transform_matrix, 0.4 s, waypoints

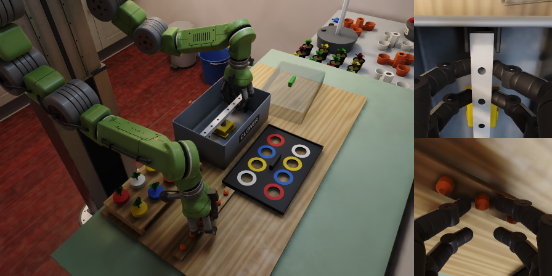R 596 -135 40, 18 11 -98, -50 87 0, 23, tips 18 -19 147, 18 20 147, -18 19 146, -18 -19 146. L 428 286 88, 0 0 -100, 100 -2 0, 13, tips 18 13 145, 18 -16 145, -18 -16 146, -18 14 146. Base. Camera 857 -464 774, -43 56 -71, 82 58 -3
right matrix: -0.847 -0.501 0.180 0.596 -0.489 0.866 0.108 -0.135 -0.210 0.003 -0.978 0.040; gripper: 0.023; thumb: 0.018 -0.019 0.147; index: 0.018 0.020 0.147; middle: -0.018 0.019 0.146; ring: -0.018 -0.019 0.146
left matrix: 0.023 1.000 0.001 0.428 1.000 -0.023 -0.004 0.286 -0.004 0.001 -1.000 0.088; gripper: 0.013; thumb: 0.018 0.013 0.145; index: 0.018 -0.016 0.145; middle: -0.018 -0.016 0.146; ring: -0.018 0.014 0.146
base: 0.000 0.000 0.000

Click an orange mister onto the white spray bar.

right matrix: -0.846 -0.501 0.181 0.595 -0.489 0.866 0.109 -0.135 -0.211 0.003 -0.977 0.039; gripper: 0.014; thumb: 0.018 -0.014 0.147; index: 0.018 0.015 0.146; middle: -0.018 0.015 0.146; ring: -0.018 -0.015 0.146
left matrix: 0.024 1.000 0.001 0.428 1.000 -0.024 -0.005 0.286 -0.004 0.001 -1.000 0.088; gripper: 0.000; thumb: 0.019 -0.016 0.128; index: 0.019 0.026 0.117; middle: -0.017 0.028 0.118; ring: -0.018 -0.028 0.117
